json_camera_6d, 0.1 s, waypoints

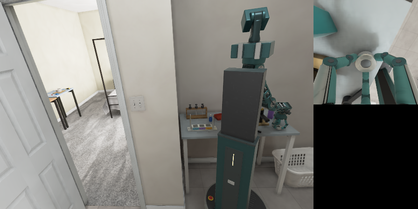R 1130 205 1488, 11 92 38, -33 39 -86, 46, tips 0 -31 151, 27 16 151, -27 16 151. Base. Camera 911, -11 -92 -38
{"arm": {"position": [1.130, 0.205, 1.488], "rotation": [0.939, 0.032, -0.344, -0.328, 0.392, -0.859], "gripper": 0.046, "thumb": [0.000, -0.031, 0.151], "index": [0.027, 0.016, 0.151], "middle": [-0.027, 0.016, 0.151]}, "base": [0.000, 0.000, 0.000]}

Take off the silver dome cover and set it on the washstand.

{"arm": {"position": [1.132, 0.224, 1.496], "rotation": [0.938, 0.030, -0.345, -0.328, 0.394, -0.858], "gripper": 0.032, "thumb": [0.000, 0.000, 0.135], "index": [-0.011, -0.007, 0.125], "middle": [0.010, -0.006, 0.126]}, "base": [0.000, 0.000, 0.000]}
